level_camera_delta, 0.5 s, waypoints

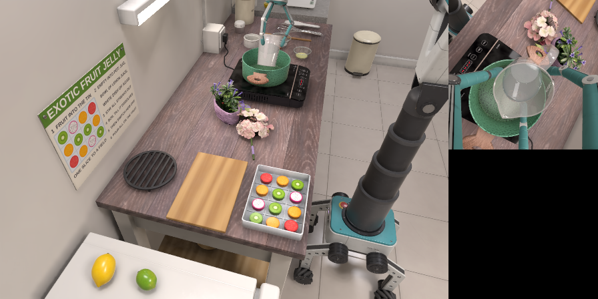R 180 573 1212, -12 91 -41, -98 -5 19, 81, tips 0 -46 199, 41 24 200, -40 23 199. Base. Camera 808, 0 69 72, 100 0 0

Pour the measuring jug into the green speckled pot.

R492529530495503501485t500514498i483489497m518490497 B500500500
